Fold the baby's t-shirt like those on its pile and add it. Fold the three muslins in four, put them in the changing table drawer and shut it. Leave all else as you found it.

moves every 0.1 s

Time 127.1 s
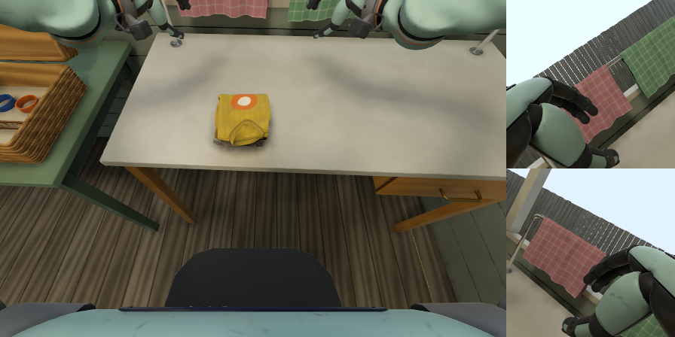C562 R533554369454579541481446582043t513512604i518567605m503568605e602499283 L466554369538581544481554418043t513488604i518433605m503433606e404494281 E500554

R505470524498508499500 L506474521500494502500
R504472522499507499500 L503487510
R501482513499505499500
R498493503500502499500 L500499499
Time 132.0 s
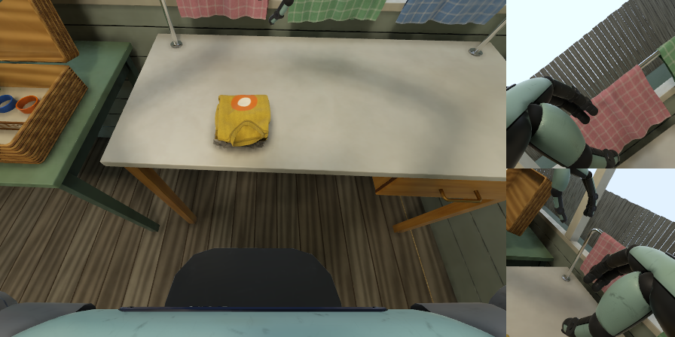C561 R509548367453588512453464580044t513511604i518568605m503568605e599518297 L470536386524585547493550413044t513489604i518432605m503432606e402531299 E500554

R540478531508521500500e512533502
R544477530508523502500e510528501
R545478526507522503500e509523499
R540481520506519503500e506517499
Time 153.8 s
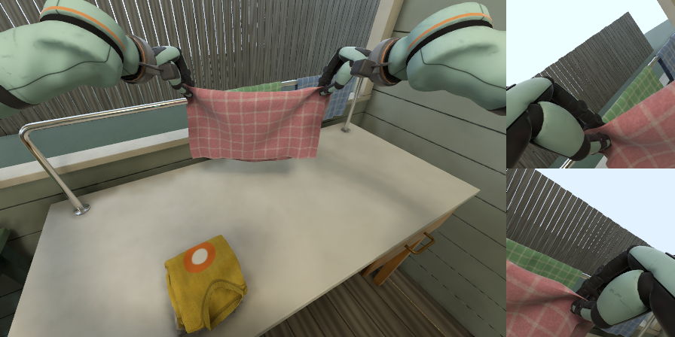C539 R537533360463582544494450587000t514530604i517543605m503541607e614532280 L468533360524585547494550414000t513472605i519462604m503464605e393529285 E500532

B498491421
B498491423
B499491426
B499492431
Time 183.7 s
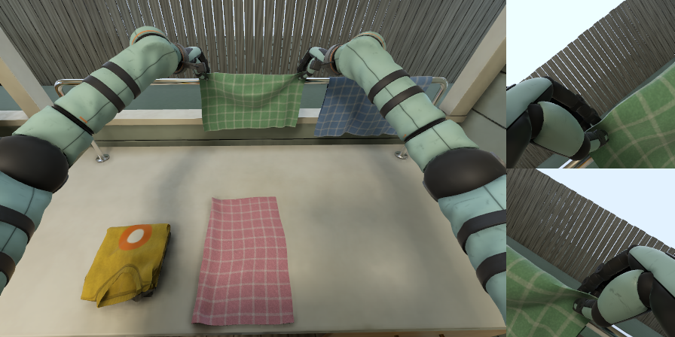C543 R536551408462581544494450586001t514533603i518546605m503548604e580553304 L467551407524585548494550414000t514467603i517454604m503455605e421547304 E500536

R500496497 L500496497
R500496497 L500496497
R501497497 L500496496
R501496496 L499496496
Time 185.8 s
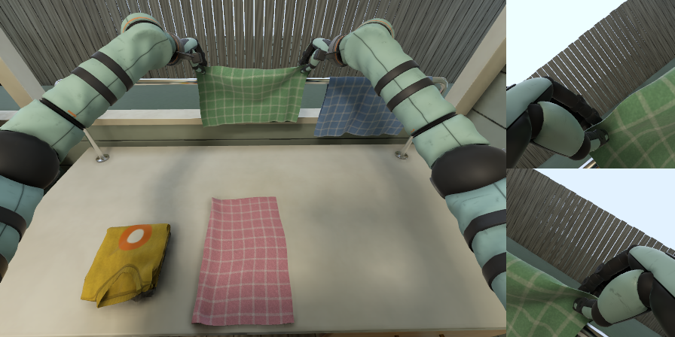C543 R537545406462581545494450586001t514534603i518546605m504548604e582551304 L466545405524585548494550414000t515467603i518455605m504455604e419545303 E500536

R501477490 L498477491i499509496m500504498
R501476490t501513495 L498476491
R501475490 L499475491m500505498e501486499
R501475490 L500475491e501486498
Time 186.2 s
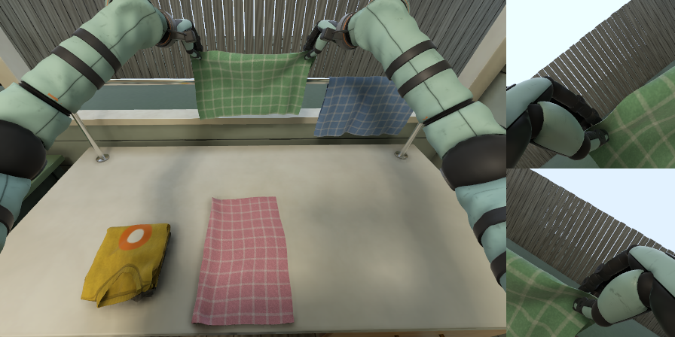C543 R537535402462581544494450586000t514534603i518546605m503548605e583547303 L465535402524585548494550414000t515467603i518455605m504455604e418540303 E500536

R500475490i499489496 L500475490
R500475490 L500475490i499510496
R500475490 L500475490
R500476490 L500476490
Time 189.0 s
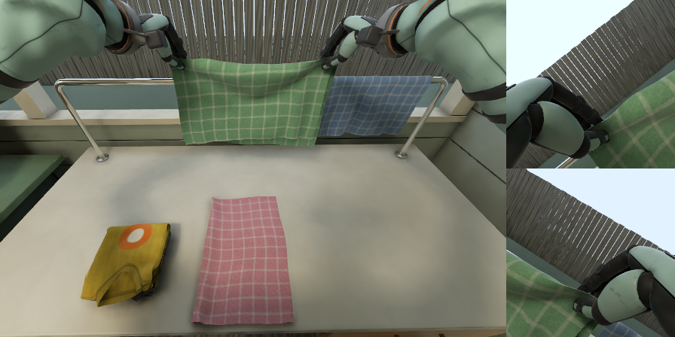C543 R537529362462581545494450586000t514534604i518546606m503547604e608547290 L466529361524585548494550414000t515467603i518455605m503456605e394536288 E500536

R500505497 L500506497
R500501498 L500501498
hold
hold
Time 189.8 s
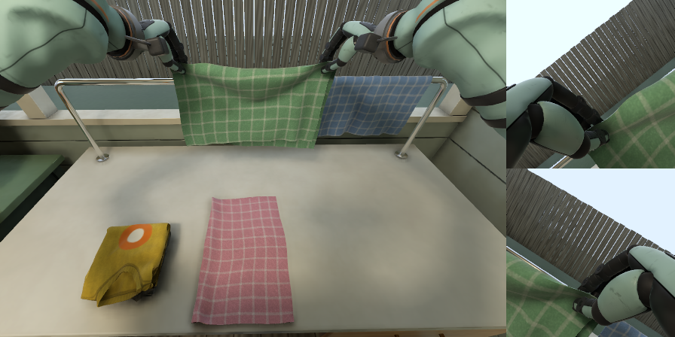C543 R537531362462581544494450586000t514534604i518546606m503547604e609548289 L466531361524585548494550414000t515467603i518455605m503456605e393537288 E500536

hold
hold
hold
hold
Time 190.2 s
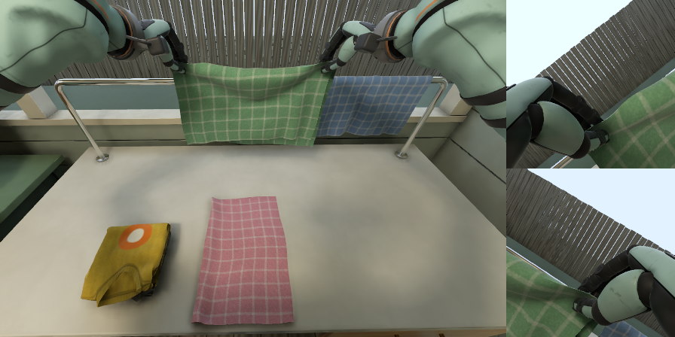C543 R537531362462581544494450586000t514534604i518546606m503547604e609548290 L466531361524585548494550414000t515467603i518455605m503456605e394537288 E500536

hold
hold
hold
hold
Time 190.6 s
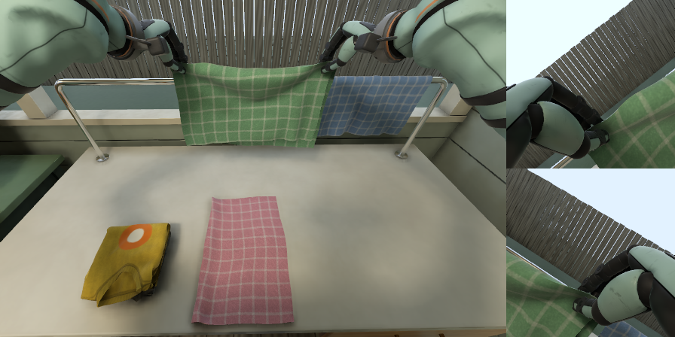C543 R537531362462581544494450586000t514534604i518546606m503547604e609548290 L466531361524585548494550414000t515467603i518455605m503456605e394537288 E500536

hold
hold
hold
hold
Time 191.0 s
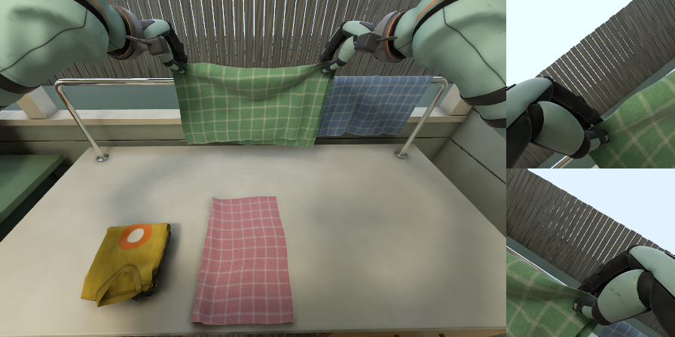C543 R537531362462581544494450586000t514534604i518546606m503547604e609548290 L466531361524585548494550414000t515467603i518455605m503456605e394537288 E500536

hold
hold
hold
hold
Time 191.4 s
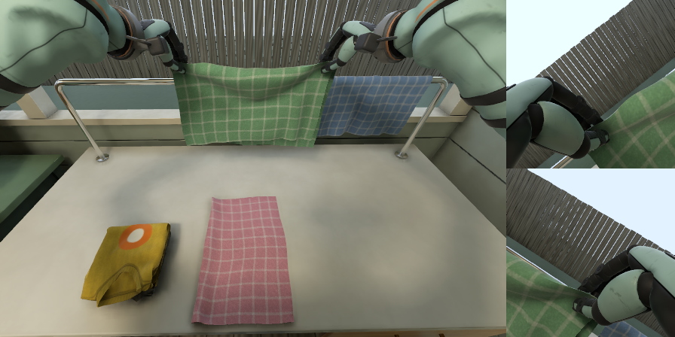C543 R537531362462581544494450586000t514534604i518546606m503547604e609548290 L466531361524585548494550414000t515467603i518455605m503456605e394537288 E500536

hold
hold
hold
hold
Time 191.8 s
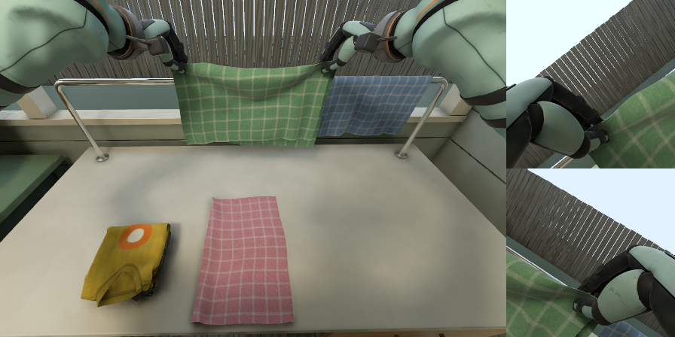C543 R537531362462581544494450586000t514534604i518546606m503547604e609548290 L466531361524585548494550414000t515467603i518455605m503456605e394537288 E500536

hold
hold
B500500498
B499501492
B498502483
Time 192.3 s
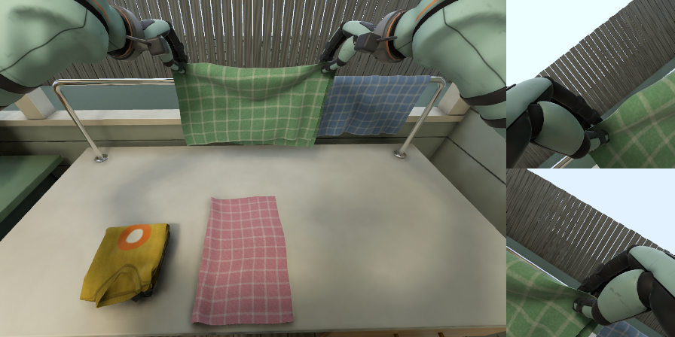C543 R537531362462581544494450586000t514534604i518546606m503547604e609548289 L466531361524585548494550414000t515467603i518455605m503456605e394537288 E500536

B497503473
B496504463
B495505455
B494505447
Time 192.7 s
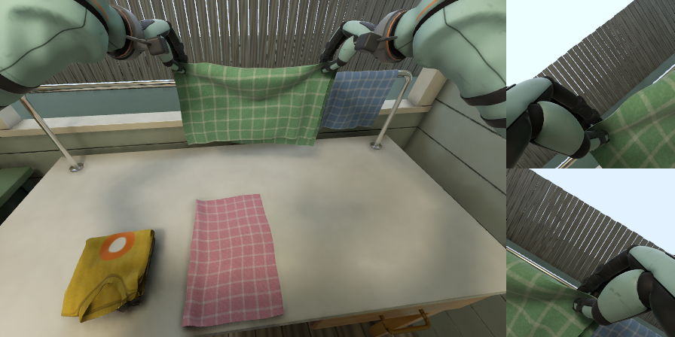C543 R537531362462581544494450586000t514534604i518546606m503547604e609548289 L466531361524585548494550414000t515467603i518455605m503456605e394537288 E500536

B493506440
B493507434
B492508429
B491508425
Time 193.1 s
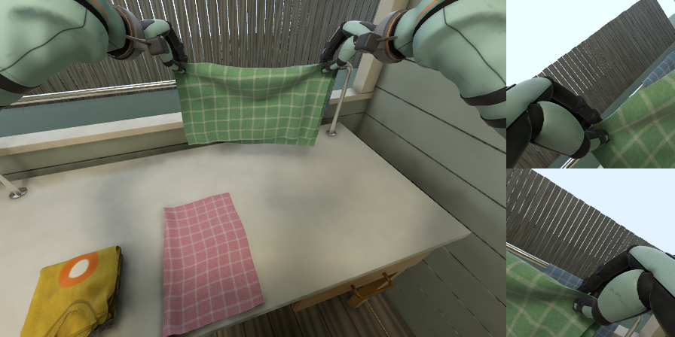C543 R537531362462581544494450586000t514534604i518546606m503547604e610548286 L466531361524585548494550414000t515467603i518455605m503456605e395537291 E500536

B491508423
B492509421
B492509420
B491508421
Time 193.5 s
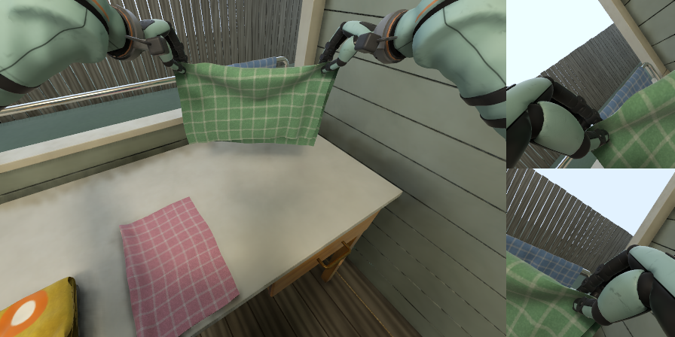C543 R537531362462581544494450586000t514534604i518546606m503547604e609548290 L466531361524585548494550414000t515467603i518455605m503456605e393537288 E500536

B491508423
B492508427
R500498498 B493508431
B493507437
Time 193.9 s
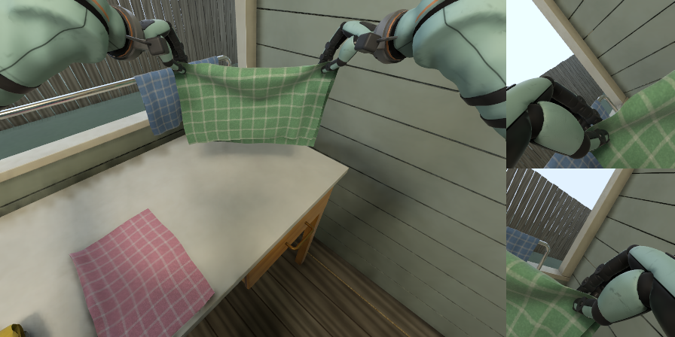C543 R537531362462581544494450586000t514534604i518546606m503547604e610548287 L466531361524585548494550414000t515467603i518455605m503456605e395537291 E500536

B494506444
B495505452
B495504459
B496503468
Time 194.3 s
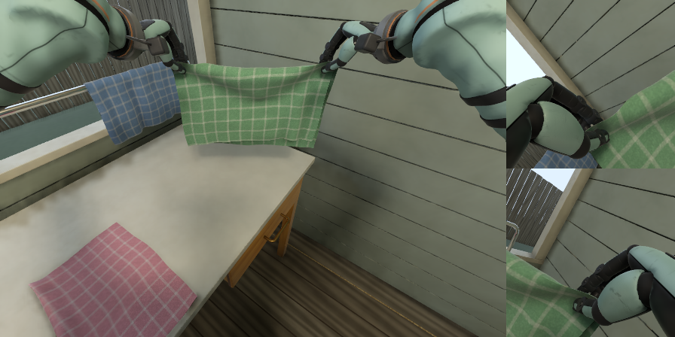C543 R537531362462581544494450586000t514534604i518546606m503547604e609548289 L466531361524585548494550414000t515467603i518455605m503456605e394537288 E500536

B497502477
B499501487
hold
hold
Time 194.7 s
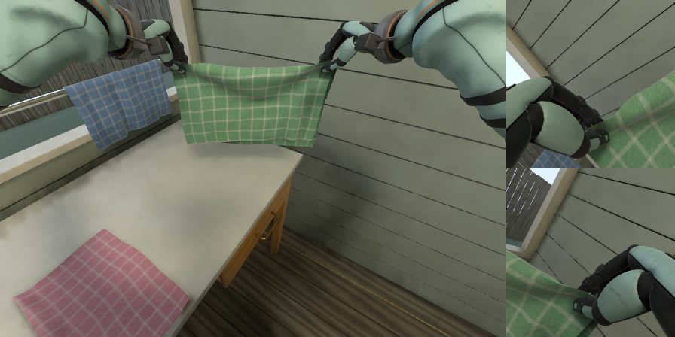C543 R537531362462581544494450586000t514534604i518546606m503547604e609548290 L466531361524585548494550414000t515467603i518455605m503456605e393537289 E500536

hold
hold
L500498497
hold
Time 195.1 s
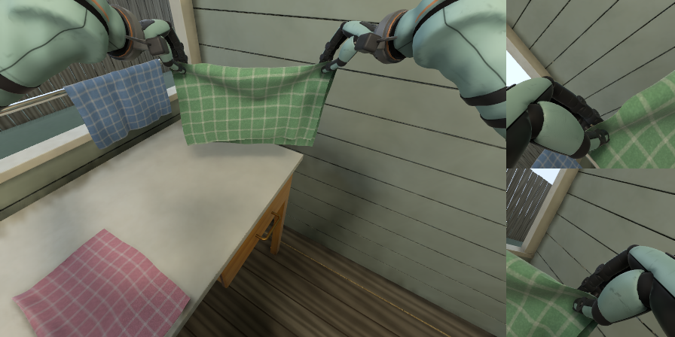C543 R537531362462581544494450586000t514534604i518546606m503547604e609548289 L466531361524585548494550414000t515467603i518455605m503456605e393537288 E500536

hold
hold
hold
hold
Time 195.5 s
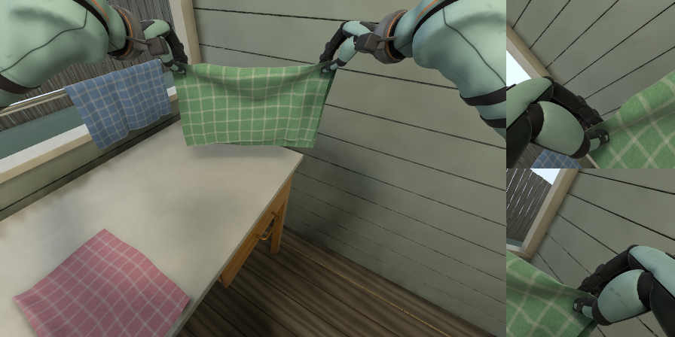C543 R537531362462581544494450586000t514534604i518546606m503547604e609548289 L466531361524585548494550414000t515467603i518455605m503456605e393537288 E500536

hold
hold
hold
E507504
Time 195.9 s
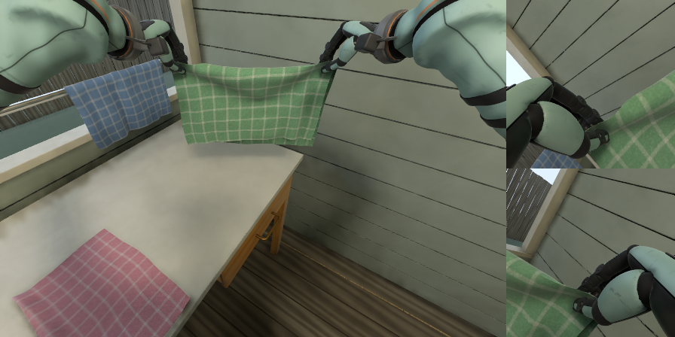C543 R537531362462581544494450586000t514534604i518546606m503547604e609548290 L466531361524585548494550414000t515467603i518455605m503456605e393537288 E500536

E527516
E552531
E566539
E559535
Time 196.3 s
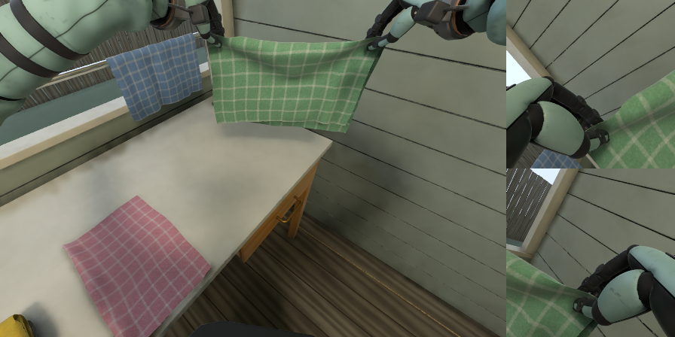C547 R555530357469581549505450586000t514534604i518546606m503547604e616547276 L484530366530585544483550415000t515467603i518455605m503456605e402535303 E508540

hold
hold
hold
hold
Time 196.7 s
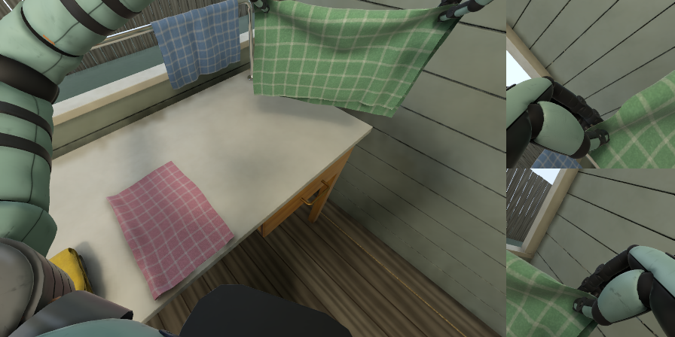C552 R575528348477581553519450584000t514534604i518546606m503547604e622545258 L506528368537585539469550419000t515467603i518455605m503456605e416534320 E517546

hold
hold
hold
hold
hold
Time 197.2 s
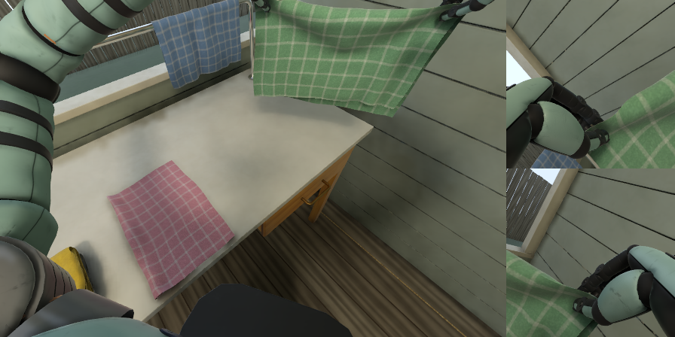C552 R575528348477581554519450584000t514534604i518546606m503547604e622545258 L507528368537585538469550419000t515467603i518455605m503456605e416534320 E517546

R497502499500501500500 L498502502500501500500
R494506499500503500500 L496506507500503501500
R491510499500504500500 L494510512500504501500
R488513499499505500500 L493514515500505501500
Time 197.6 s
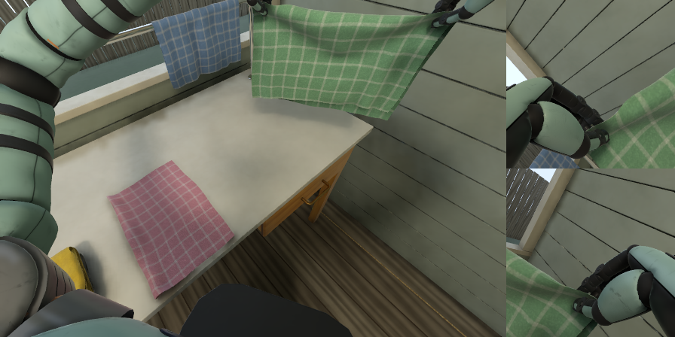C552 R573531348479581554523450584000t514534604i518546606m503547604e621546259 L505531372537585537465550420000t515467603i518455605m503456605e414536320 E517546

R486516500499506500500 L493516517500506501500
R486517500500507501500 L492517518500506501500
R485518500499507501500 L493518518500506501500
R485517501499507500500 L493518519501506501500
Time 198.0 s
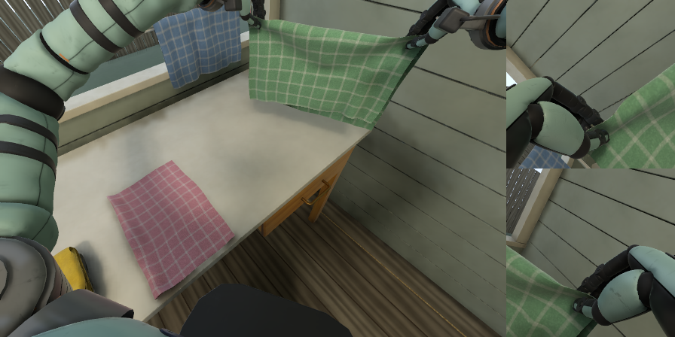C552 R567540348484582555532452582000t514534604i518546606m503547604e618549262 L502540380539586533457549424000t515467603i518455605m503456605e413542319 E517546

R485517501499507500500 L493518519501506502500
R485518501499507500500 L494518518500507502500
R484518500499507500500 L494518518500507501500
R484519500499507501500 L494518518500506501500
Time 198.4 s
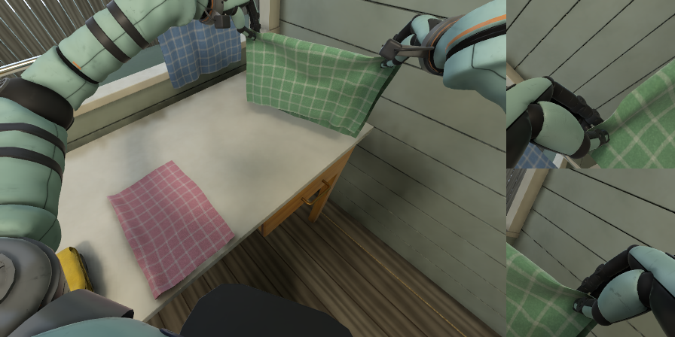C552 R561548349490583555540453578000t513534604i518546606m503547604e613553268 L500548388540587529448548429000t515467603i518455605m503456605e413547319 E517546

R484519501499507501500 L494518518500506502500
R484518502499507500500 L495518518500507502500
R484518502499508500500 L495518518501507502500
R483519501499508500500 L495519518501506502500
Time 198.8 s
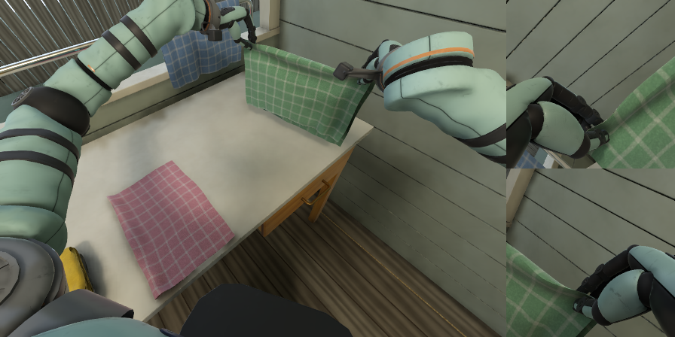C552 R554557351495583555549454574000t513534604i518546606m503547604e605558275 L497557397541588525440546435000t515467603i518455605m503456605e417551321 E517546

R482519501499507500500i499488495 L496519517500506501500
R482519502499507501500 L496518517500507501500
R484518502499507501500 L496517517501506502500
R485516502500506500500e480509509 L497516515501505502500
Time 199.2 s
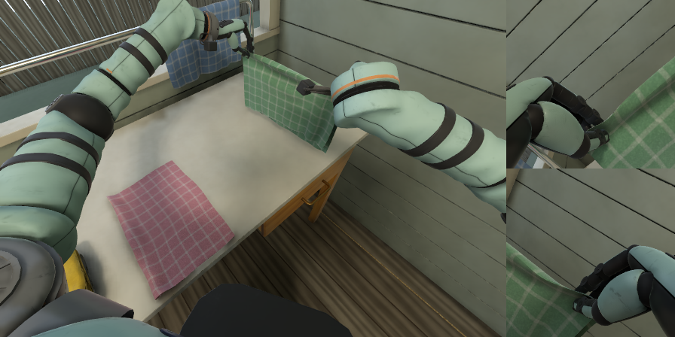C553 R546566352500584554558456569000t514534604i520545606m503547605e595564280 L496566405541589521433545441000t515467603i518455605m503456605e425556323 E517546

R488512501500505500500i497489495e484506507 L498512511501504502500
R491508499500504500500 L499508507500503502500
R495504498 L500503502500502501500
L500499499
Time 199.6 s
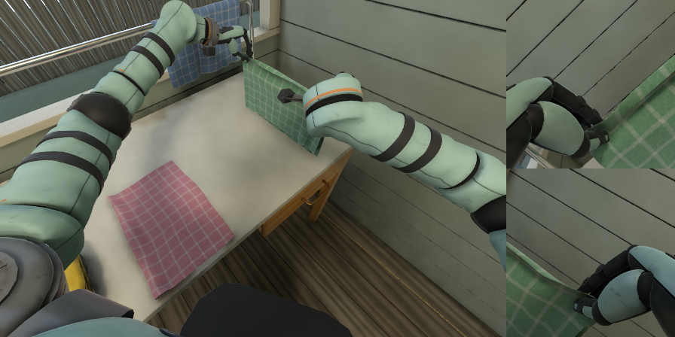C553 R542571353504584554561456565000t513534604i518546606m503547604e590567282 L495571409541589518429544445000t515467603i518455605m503456605e431557324 E517546

hold
hold
hold
hold
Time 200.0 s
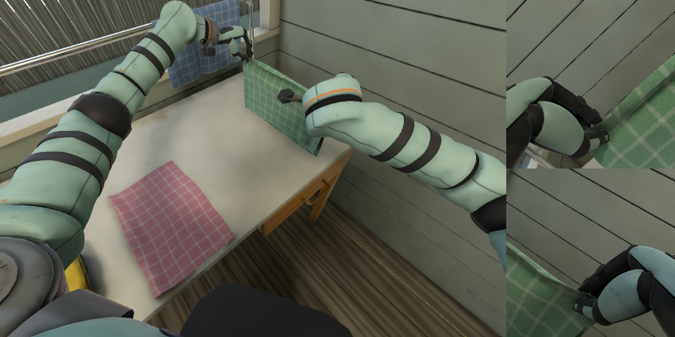C553 R542571353504584554561456565000t513534604i517546606m503547604e590567282 L495571409541589518429544445000t515467603i518455605m503456605e431557325 E517546

hold
hold
hold
hold
hold
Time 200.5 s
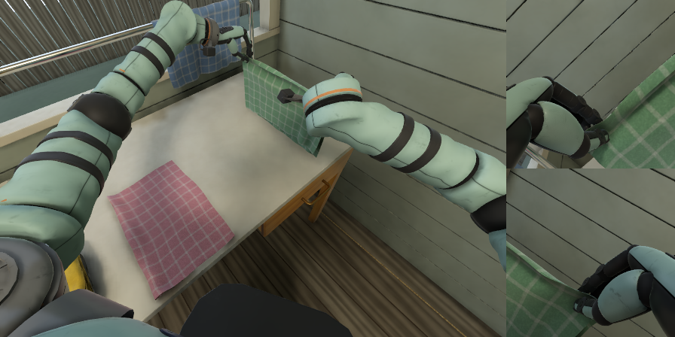C553 R542571353504584554561456565000t513534604i517546606m503547604e590567282 L495571409541589518429544445000t515467603i518455605m503456605e431557325 E517546

R500502497 L499502497
R499507496499500501500 L498507496
R496511495 L495511494500500501500
R494513493499500501500 L493513493
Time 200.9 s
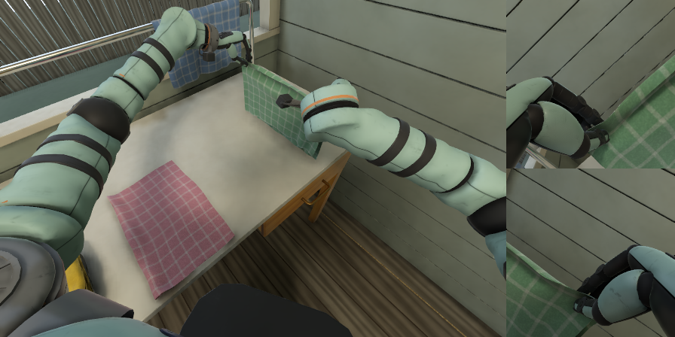C553 R541574352503585553562457566000t513534604i517546606m503547604e589569282 L494574408540590518429543445000t515467603i518455605m503456605e429559324 E517546

R492514490 L491513491499500501500
R490514489e495509498 L489513489
R489512488e493509499 L488512488
R487512487e491512499 L486511487
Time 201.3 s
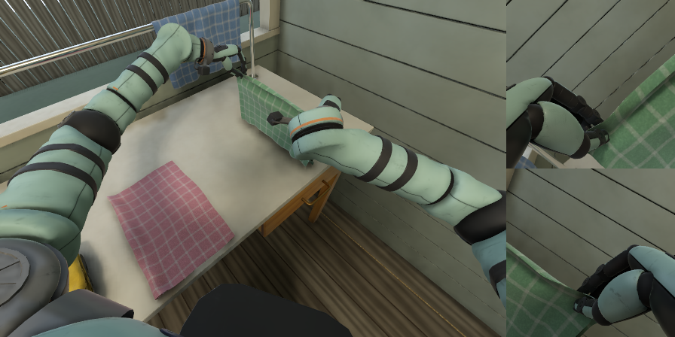C552 R537580349503585552562457566000t513534604i517546606m503547604e587574281 L490580405540590518428542444000t515467603i518455605m503456605e422564321 E517546

R486512486e490513499 L486512486
R487511487e490513498 L486511487
R488512487e487519495 L487511487
R488512487e485523492 L487512487
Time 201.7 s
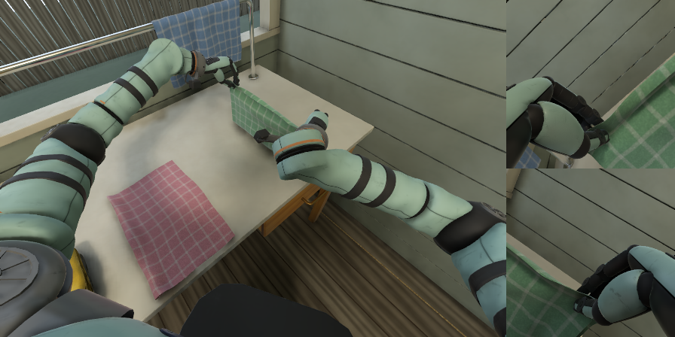C553 R531586344503585552562457566000t513534604i517546606m503547604e581581279 L484586400540590518429542444000t515467603i518455605m503456605e414567317 E517546

R488512487e484524491 L487512487
R487512487499500501500e484522491 L487512488500500501500
R488512487 L487512488
R488513488 L487512488499500501500
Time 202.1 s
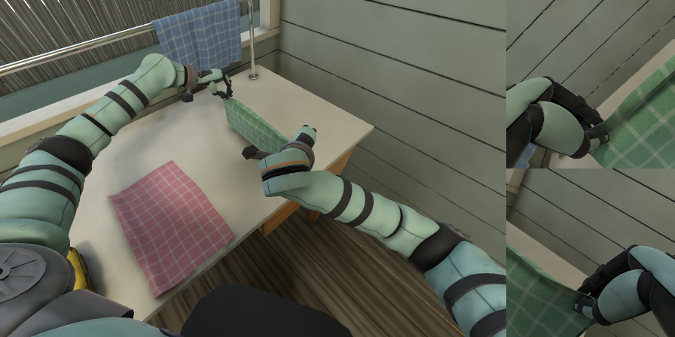C553 R525592339502586551562459566000t513534604i517546606m503547604e575591275 L478592395539590518428542444000t515467603i518455605m503456605e408571312 E517546

R488513488499500501500 L487512487
R488512487 L487512487499500501500
R488512487499500501500 L487512488
R488513488 L487512488499500501500
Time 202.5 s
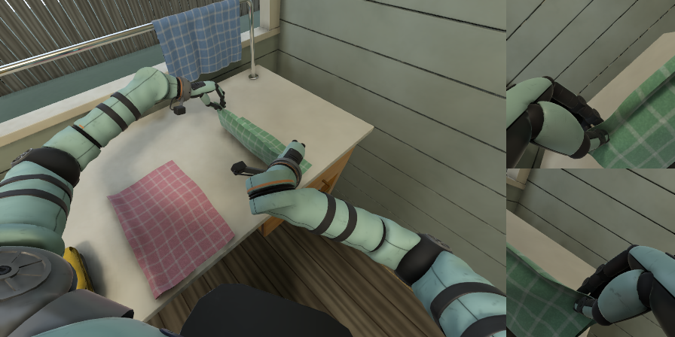C553 R518599333501586550563461567000t513534604i517546606m503547604e570597272 L472599390538591516428540444000t515467603i518455605m503456605e402573307 E517546

R488512488499500501500e487513490 L487512488499500502500
R488512488e486514489 L487512488
R488512487499500501500e487512489 L487512487499500501500
R488512487499500501500e487512488 L487512487499500501500
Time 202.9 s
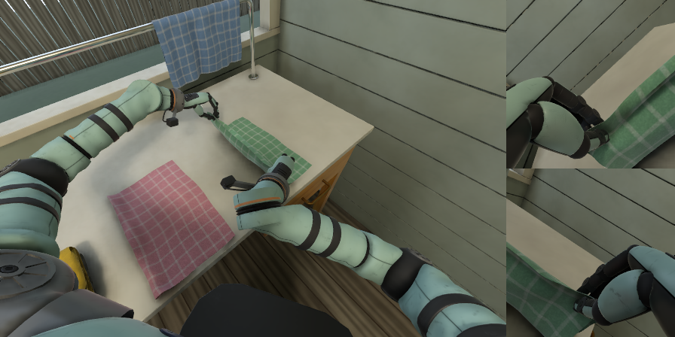C553 R513605329500587549563462567000t513534604i517546606m503547604e564603267 L466605385536592515427538443000t515467603i518455605m503456605e397575303 E517546

R487512487499500501500e488510489 L487511488499500502500
R488513488499500502500e488510489 L487512488499500502500
R488513488498500502500e489508490 L487512488499500502500
R488512488e490506493 L487512488499500502500
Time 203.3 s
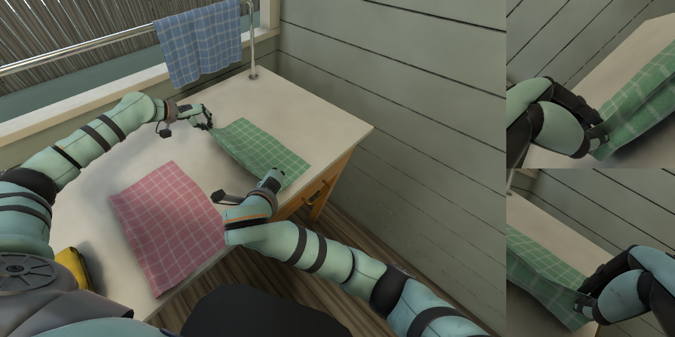C552 R508611325498588548564465568000t513534604i517546606m503547604e559607262 L461611381534593514426536442000t515467603i518455605m503456605e393576298 E517546

R488511488499500501500e493503497 L487511488498500502500
R487512487498500502500e495500499 L487512487498500502500
R488512488498500502500e495499501 L487512487499500502500
R488512488498500502500e496499501 L487512488499500502500
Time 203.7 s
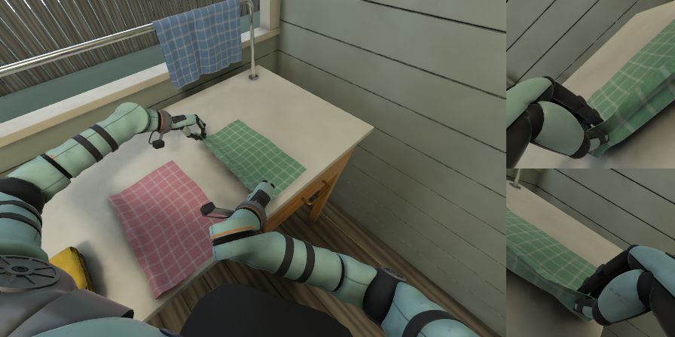C552 R501618319496589545565468569000t513534604i517546605m503547604e556608261 L454618375531594512426532441000t514467603i518455605m503456605e390577293 E517546

R489511488498500502500e496498502 L488511489498501502500
R490510489498500502500e496497502 L490509490498501502500
R492507491498500502500e496499501 L492507491499500502500
R494504493e496501499 L494505493499500502500
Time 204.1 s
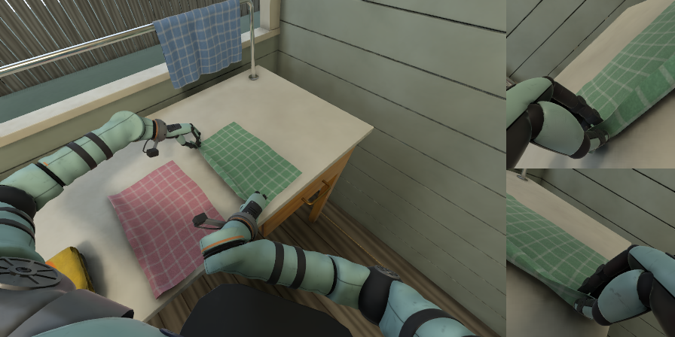C552 R496623315494590543566471570000t513534604i517546605m503547604e554608262 L449623371529595509424529441000t514467603i518455605m503456605e388577290 E517546

R498502496 L497502496
Lm501505497
L500498499
hold
Lm500505498
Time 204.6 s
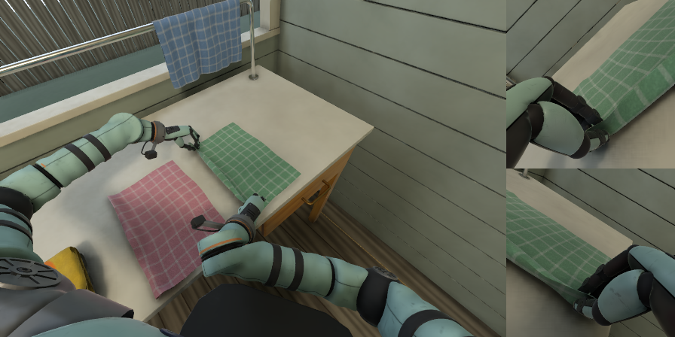C552 R495624314493590543566472570000t513534604i517546605m503547604e553608261 L448624370528596509424528441000t515467603i518455605m504456605e387577289 E517546

R500498499499500501500t501510496i500492496m501497499 Lt499490497i499508497m499503499
R500498499499499501500t500501499i500499499m501501500 L500498499499500501500t499498500i499500499m499498500
R501498498499499501500t500495501i500504500m500503501 L500498499498500502500t498504501i499495500m500493500
R501498498498498502500t499494501i500504500 L500498498498499503500t498503501i500496500m500495500
